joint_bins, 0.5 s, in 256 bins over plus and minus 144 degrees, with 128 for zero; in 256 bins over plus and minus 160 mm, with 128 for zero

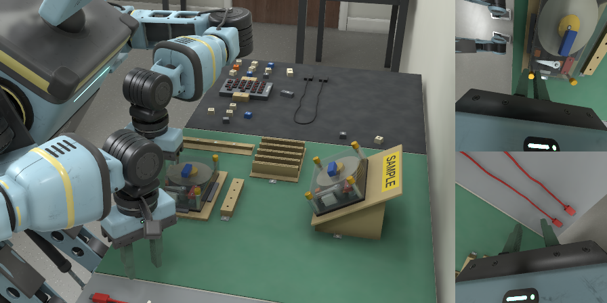R joints 147 72 -111 131 -84 86 98, 390 -317 72, 0 0 -100, -65 -76 0, 39. L joints 127 1 -91 114 -86 88 -162, 324 -66 62, 1 0 -100, 100 -7 1, 12. Torso joints 321. Base. Camera 715 -1060 765, -20 83 -51, 97 23 0

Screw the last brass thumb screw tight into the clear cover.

128 128 128 128 128 128 128 89 128 128 128 128 128 128 155 62 128 128 128 128
